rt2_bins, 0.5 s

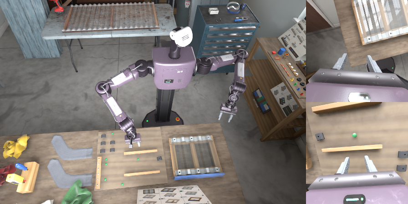R 478 -303 97, 14 10 -98, 3 -99 -10, 47. L 360 382 202, 35 -12 -93, -33 -94 0, 62. Base. Camera 1005 -231 1404, -57 6 -82, 8 100 2

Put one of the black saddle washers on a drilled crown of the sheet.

0 104 35 128 119 117 129 147 124 129 130 130 126 127 111 128 128 128
